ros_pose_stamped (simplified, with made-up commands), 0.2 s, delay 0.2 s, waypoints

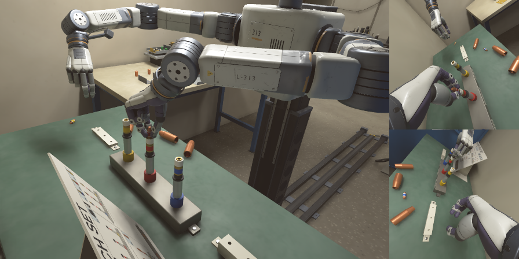R 584 -349 172, -1 0 -100, 34 94 0, 30, tips 15 24 124, 24 69 125, 6 69 125, -10 40 66, -21 39 59. L 577 13 184, -1 0 -100, -22 98 0, 2, tips 16 -38 124, 23 -56 125, 6 -55 125, -10 -42 56, -22 -41 51. Base. Camera 879 488 502, -60 -64 -48, -75 66 7
right_pose: {position: {x: 0.5839, y: -0.3493, z: 0.1716}, orientation: {x: -0.174, y: -0.985, z: 0.001, w: 0.003}}
right_gripper: {position: 0.0298}
right_thumb: {thumb_x: 0.0150, thumb_y: 0.0245, thumb_z: 0.1240}
right_index: {index_x: 0.0240, index_y: 0.0695, index_z: 0.1247}
right_middle: {middle_x: 0.0060, middle_y: 0.0690, middle_z: 0.1250}
right_ring: {ring_x: -0.0102, ring_y: 0.0402, ring_z: 0.0660}
right_little: {little_x: -0.0214, little_y: 0.0388, little_z: 0.0593}
left_pose: {position: {x: 0.5767, y: 0.0126, z: 0.1843}, orientation: {x: 0.110, y: -0.994, z: 0.000, w: 0.003}}
left_gripper: {position: 0.0023}
left_thumb: {thumb_x: 0.0163, thumb_y: -0.0384, thumb_z: 0.1238}
left_index: {index_x: 0.0233, index_y: -0.0564, index_z: 0.1254}
left_middle: {middle_x: 0.0055, middle_y: -0.0551, middle_z: 0.1251}
left_ring: {ring_x: -0.0102, ring_y: -0.0421, ring_z: 0.0562}
left_little: {little_x: -0.0217, little_y: -0.0411, little_z: 0.0515}
base: {forward: 0.0000, left: 0.0000, turn_left: 0.000}

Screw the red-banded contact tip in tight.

right_pose: {position: {x: 0.5840, y: -0.3492, z: 0.1713}, orientation: {x: -0.174, y: -0.985, z: 0.001, w: 0.003}}
right_gripper: {position: 0.0301}
right_thumb: {thumb_x: 0.0144, thumb_y: 0.0246, thumb_z: 0.1240}
right_index: {index_x: 0.0240, index_y: 0.0693, index_z: 0.1247}
right_middle: {middle_x: 0.0064, middle_y: 0.0690, middle_z: 0.1247}
right_ring: {ring_x: -0.0102, ring_y: 0.0402, ring_z: 0.0662}
right_little: {little_x: -0.0206, little_y: 0.0390, little_z: 0.0586}
left_pose: {position: {x: 0.5782, y: 0.0121, z: 0.1841}, orientation: {x: -0.293, y: -0.956, z: 0.000, w: 0.003}}
left_gripper: {position: 0.0000}
left_thumb: {thumb_x: 0.0144, thumb_y: -0.0486, thumb_z: 0.1198}
left_index: {index_x: 0.0220, index_y: -0.0504, index_z: 0.1233}
left_middle: {middle_x: 0.0055, middle_y: -0.0510, middle_z: 0.1228}
left_ring: {ring_x: -0.0101, ring_y: -0.0436, ring_z: 0.0556}
left_little: {little_x: -0.0215, little_y: -0.0417, little_z: 0.0508}
base: {forward: 0.0005, left: -0.0006, turn_left: 0.000}
